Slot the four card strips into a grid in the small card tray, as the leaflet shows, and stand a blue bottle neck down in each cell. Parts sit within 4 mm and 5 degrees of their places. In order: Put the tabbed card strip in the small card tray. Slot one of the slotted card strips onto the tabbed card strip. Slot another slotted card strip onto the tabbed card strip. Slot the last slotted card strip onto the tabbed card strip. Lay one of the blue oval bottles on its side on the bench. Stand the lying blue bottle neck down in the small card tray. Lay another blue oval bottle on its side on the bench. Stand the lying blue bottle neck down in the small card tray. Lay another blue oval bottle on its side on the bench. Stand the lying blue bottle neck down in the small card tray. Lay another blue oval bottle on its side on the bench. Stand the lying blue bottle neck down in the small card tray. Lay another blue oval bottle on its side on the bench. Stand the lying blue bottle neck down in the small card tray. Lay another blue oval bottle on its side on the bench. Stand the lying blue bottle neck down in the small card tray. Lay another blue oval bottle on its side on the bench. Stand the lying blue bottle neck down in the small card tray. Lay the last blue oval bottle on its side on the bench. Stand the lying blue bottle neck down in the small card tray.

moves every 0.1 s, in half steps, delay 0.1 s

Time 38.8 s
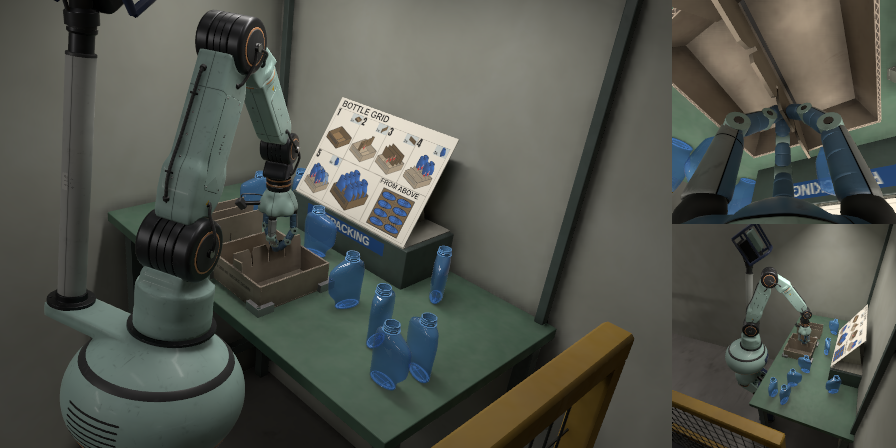C526 R482680585504600497523502597003t500491646i510506648m493502646e459552533

Rt500490500i508505499m491506500
Rt500490500i509505499m491507501
Ri506503499
Ri502501500m497503501
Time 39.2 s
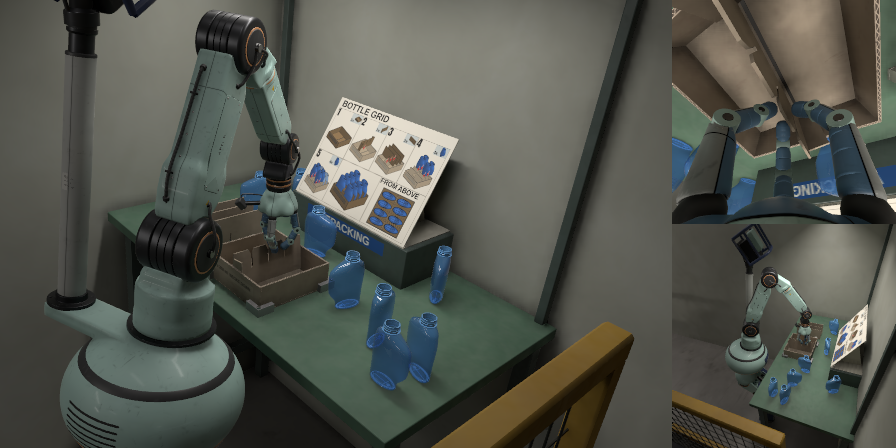C526 R482680584504600497523502597021t500481646i517510646m485508646e459552533

hold
Ri499499500
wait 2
Rt500504500i496498500m504498500
hold
Rt500504500i496498500m504498500
Rt500504500i496497500m504497500
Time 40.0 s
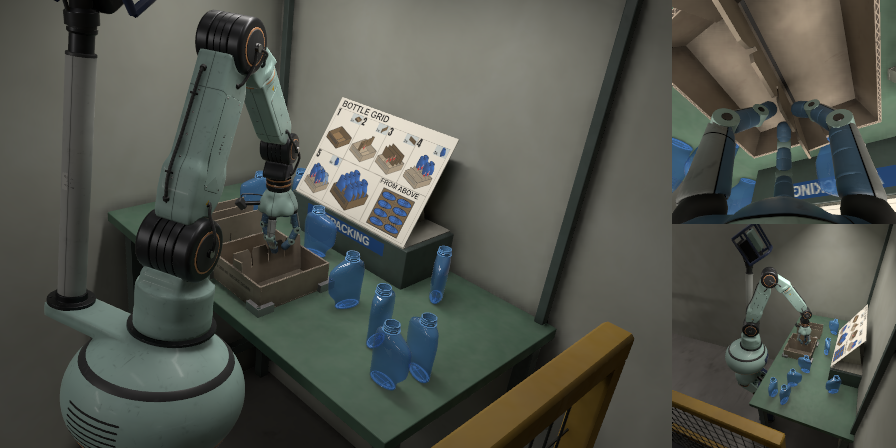C526 R482680584504600497523502597018t500483646i515509646m485508647e459552533

Rt500504500i496497500m504497500
Rt500504500i496497500m505497500
Rt500504500i496498500m505498500
Rt500504500i499500500m505498500
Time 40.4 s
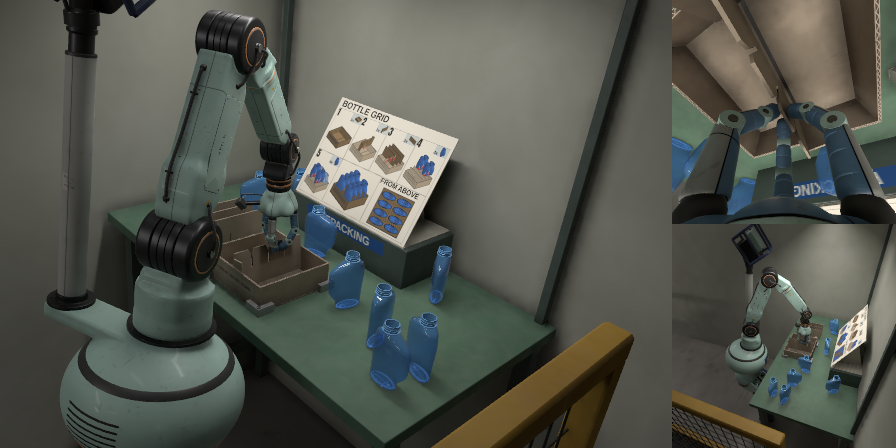C526 R482680585504600497523502597009t500488646i511506647m489505647e459552533

Rt500504500m506497499
Rt500501499i496498498m504498498
Rt500505497i488493494m509495494
Rt500510494i483490489m514493490
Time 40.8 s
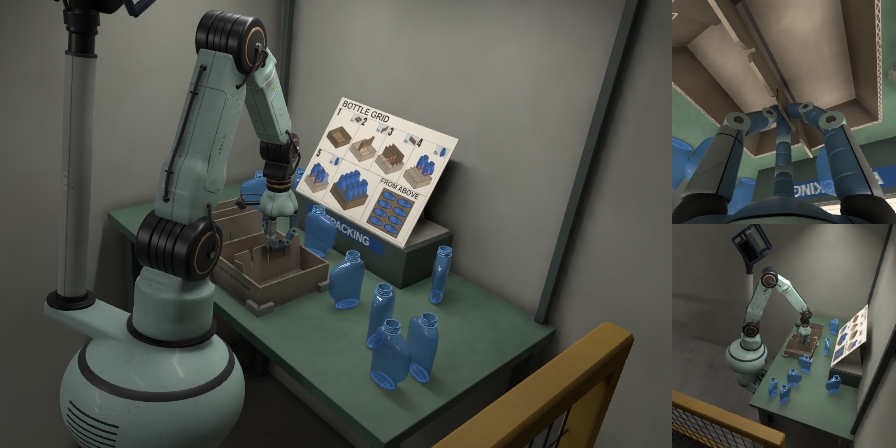C526 R482680584504600497523502597004t500491647i511506647m493503648e459552533

Rt500511493i482490488m516493489
Rt500507496i488493493m511497494
hold
hold
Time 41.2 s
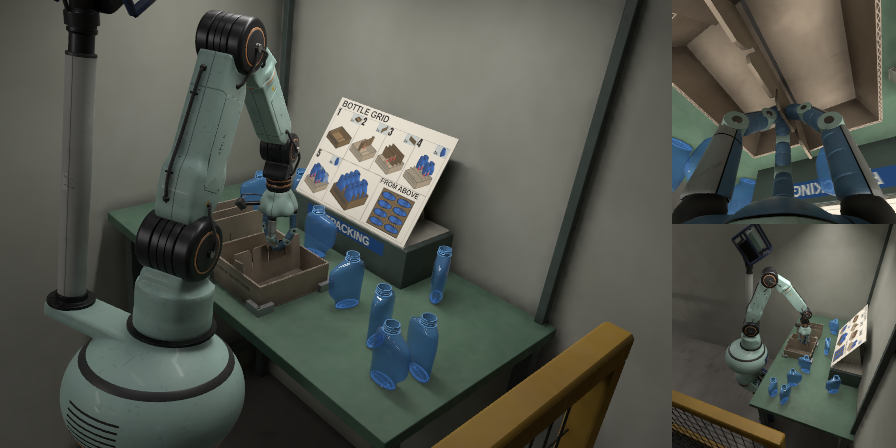C526 R482680584504600497523502597001t500492645i509505646m494502646e459552533

hold
hold
R500500500501498502500
R500500500502496504500
R501500497505496506500
